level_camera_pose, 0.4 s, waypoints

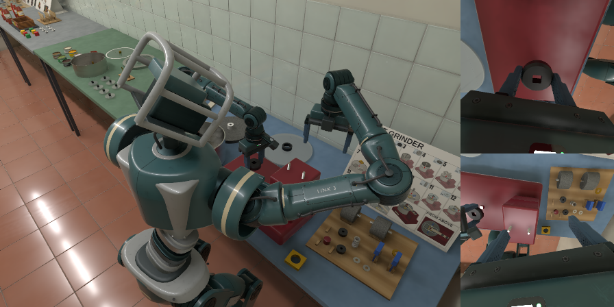R 271 605 746, 0 100 0, 89 0 -45, 110. L 62 793 871, 0 100 0, -82 0 -58, 54. Base. Camera 952, -2 65 76, 100 4 0
R568651437500600500589500455110 L516698468500600500418500442054 B500500500

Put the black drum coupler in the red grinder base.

L514709471500600500418500442044
